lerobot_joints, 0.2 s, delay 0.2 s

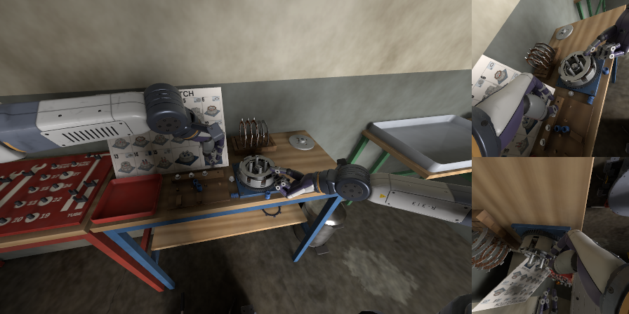R joints 77 84 -96 130 -98 17 1, 493 -206 907, 71 70 10, -1 15 -99, 0, tips 15 40 125, 16 53 125, 6 45 63, -10 43 56, -22 42 51. L joints 107 29 -94 109 80 -61 44, 511 -18 978, 0 0 -100, -75 67 0, 4, tips 15 -33 125, 16 -60 125, 7 -44 75, -10 -40 66, -21 -39 60. Torso joints 586. Base. Camera 133 -15 1306, 75 -13 -65, -18 -98 0
{"right_j1.pos": 76.6, "right_j2.pos": 84.4, "right_j3.pos": -95.6, "right_j4.pos": 129.9, "right_j5.pos": -97.5, "right_j6.pos": 17.4, "right_j7.pos": 1.2, "right_grip.pos": 0, "right_thumb_x.pos": 15.3, "right_thumb_y.pos": 40.3, "right_thumb_z.pos": 124.6, "right_index_x.pos": 16.5, "right_index_y.pos": 52.6, "right_index_z.pos": 125.4, "right_middle_x.pos": 6.2, "right_middle_y.pos": 45.2, "right_middle_z.pos": 62.9, "right_ring_x.pos": -10.2, "right_ring_y.pos": 42.7, "right_ring_z.pos": 55.7, "right_little_x.pos": -22.0, "right_little_y.pos": 42.2, "right_little_z.pos": 51.0, "left_j1.pos": 106.5, "left_j2.pos": 29.4, "left_j3.pos": -94.1, "left_j4.pos": 109.2, "left_j5.pos": 80.0, "left_j6.pos": -60.5, "left_j7.pos": 44.3, "left_grip.pos": 4, "left_thumb_x.pos": 15.3, "left_thumb_y.pos": -33.2, "left_thumb_z.pos": 124.7, "left_index_x.pos": 15.7, "left_index_y.pos": -59.8, "left_index_z.pos": 125.5, "left_middle_x.pos": 6.6, "left_middle_y.pos": -43.6, "left_middle_z.pos": 74.8, "left_ring_x.pos": -10.0, "left_ring_y.pos": -39.9, "left_ring_z.pos": 66.5, "left_little_x.pos": -21.4, "left_little_y.pos": -39.1, "left_little_z.pos": 59.6, "t1.pos": 586.1, "forward.pos": 0.0, "left.pos": 0.0, "turn_left.pos": 0.0}

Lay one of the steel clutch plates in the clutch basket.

{"right_j1.pos": 75.3, "right_j2.pos": 84.0, "right_j3.pos": -96.3, "right_j4.pos": 129.3, "right_j5.pos": -99.3, "right_j6.pos": 15.9, "right_j7.pos": 1.6, "right_grip.pos": 0, "right_thumb_x.pos": 18.1, "right_thumb_y.pos": 54.3, "right_thumb_z.pos": 119.6, "right_index_x.pos": 18.5, "right_index_y.pos": 41.0, "right_index_z.pos": 121.0, "right_middle_x.pos": 6.2, "right_middle_y.pos": 45.2, "right_middle_z.pos": 62.7, "right_ring_x.pos": -10.5, "right_ring_y.pos": 42.1, "right_ring_z.pos": 56.2, "right_little_x.pos": -21.6, "right_little_y.pos": 42.2, "right_little_z.pos": 51.1, "left_j1.pos": 106.5, "left_j2.pos": 29.4, "left_j3.pos": -94.1, "left_j4.pos": 109.2, "left_j5.pos": 80.0, "left_j6.pos": -60.5, "left_j7.pos": 44.2, "left_grip.pos": 4, "left_thumb_x.pos": 15.4, "left_thumb_y.pos": -32.9, "left_thumb_z.pos": 124.7, "left_index_x.pos": 15.6, "left_index_y.pos": -60.2, "left_index_z.pos": 125.6, "left_middle_x.pos": 6.6, "left_middle_y.pos": -43.6, "left_middle_z.pos": 74.8, "left_ring_x.pos": -10.0, "left_ring_y.pos": -39.9, "left_ring_z.pos": 66.6, "left_little_x.pos": -21.0, "left_little_y.pos": -39.2, "left_little_z.pos": 60.3, "t1.pos": 586.1, "forward.pos": 0.1, "left.pos": 0.0, "turn_left.pos": 0.0}
